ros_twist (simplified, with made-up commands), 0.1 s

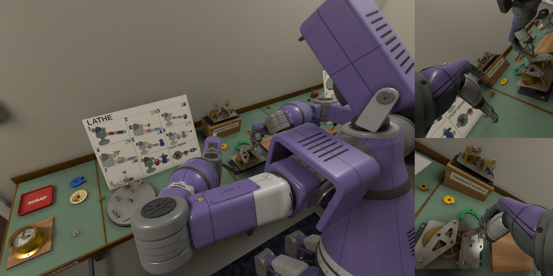R 427 -3 77, 0 1 -100, 95 -31 -1, 9, tips 13 34 124, 24 59 125, 6 57 125, -10 43 55. L 419 215 120, 42 -19 -89, -74 49 -45, 96, tips 15 12 123, 24 -105 124, 6 -106 125, -10 -40 66. Base. Camera -74 507 713, 66 -34 -67, -46 -89 0

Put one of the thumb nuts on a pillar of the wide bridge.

right_twist: {linear: {x: 0.004, y: -0.001, z: -0.002}, angular: {x: -0.04, y: -0.01, z: -1.66}}
right_gripper: {position: 0.000}
right_thumb: {thumb_x: 0.013, thumb_y: 0.006, thumb_z: 0.001}
right_index: {index_x: 0.000, index_y: 0.000, index_z: 0.000}
right_middle: {middle_x: 0.000, middle_y: 0.000, middle_z: 0.000}
right_ring: {ring_x: 0.000, ring_y: 0.000, ring_z: 0.000}
left_twist: {linear: {x: 0.000, y: 0.000, z: 0.000}, angular: {x: 0.00, y: 0.00, z: 0.00}}
left_gripper: {position: 0.096}
left_thumb: {thumb_x: 0.000, thumb_y: 0.000, thumb_z: 0.000}
left_index: {index_x: 0.000, index_y: 0.000, index_z: 0.000}
left_middle: {middle_x: 0.000, middle_y: 0.000, middle_z: 0.000}
left_ring: {ring_x: 0.000, ring_y: 0.000, ring_z: 0.000}
cmd_vel: {linear: {x: 0.000, y: 0.000}, angular: {z: 0.00}}
